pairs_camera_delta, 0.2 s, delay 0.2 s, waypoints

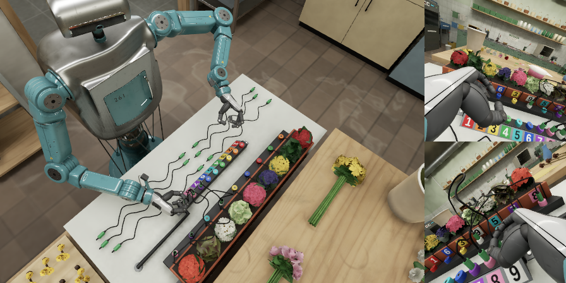R -94 223 1042, 88 -20 43, 39 81 -43, 0, tips 18 39 106, 19 52 108, 7 45 63. L 65 -57 1096, -28 96 0, -95 -28 10, 12, tips 17 -28 107, 17 -66 108, 7 -44 74. Base. Camera 1945, 5 -50 -87

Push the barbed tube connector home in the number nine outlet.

R: position x=+0 y=-1 z=-2 rotation rx=-0.6 ry=+0.4 rz=+0.4 grip=+1 thumb thumb_x=+3 thumb_y=+21 thumb_z=-14 index index_x=+5 index_y=-21 index_z=-16 middle middle_x=+0 middle_y=+0 middle_z=+0 | L: position x=-1 y=+0 z=+1 rotation rx=+0.0 ry=-0.4 rz=-0.6 thumb thumb_x=+0 thumb_y=+0 thumb_z=+0 index index_x=+0 index_y=+0 index_z=+0 middle middle_x=+0 middle_y=+0 middle_z=+0 | base forward=-1 left=+0 turn_left=+0.0
